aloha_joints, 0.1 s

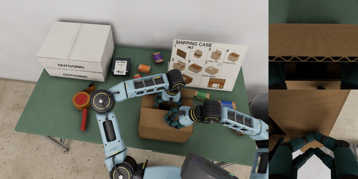R joints 85 23 -65 116 -87 74 85, 347 98 233, 0 63 -78, -99 -11 -9, 0, tips 18 -4 129, 19 7 130, -19 8 130, -19 -4 130. L joints 118 37 -100 102 -67 92 -19, 441 116 206, 0 0 -100, 12 -99 0, 112, tips 19 66 131, 19 -66 131, -19 -66 131, -19 66 131. Torso joints 572. Base. Camera 0 157 1062, 48 15 -86, 25 -97 -2
[2.052, 0.639, -1.745, 1.781, -1.173, 1.608, -0.339, 1.00, 0.019, 0.066, 0.131, 0.019, -0.066, 0.131, -0.019, -0.066, 0.131, -0.019, 0.066, 0.131, 1.475, 0.409, -1.139, 2.033, -1.511, 1.284, 1.481, 0.00, 0.018, -0.004, 0.129, 0.019, 0.007, 0.130, -0.019, 0.008, 0.130, -0.019, -0.004, 0.130, 0.572, 0.000, 0.000, 0.000]

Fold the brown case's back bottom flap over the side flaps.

[2.129, 0.594, -1.676, 1.656, -1.092, 1.739, -0.376, 1.00, 0.019, 0.066, 0.131, 0.019, -0.066, 0.131, -0.019, -0.067, 0.131, -0.019, 0.065, 0.130, 1.438, 0.448, -1.173, 2.118, -1.617, 1.221, 1.482, 0.00, 0.019, 0.016, 0.114, 0.019, -0.027, 0.101, -0.019, -0.027, 0.104, -0.019, 0.030, 0.102, 0.571, 0.000, 0.000, 0.000]
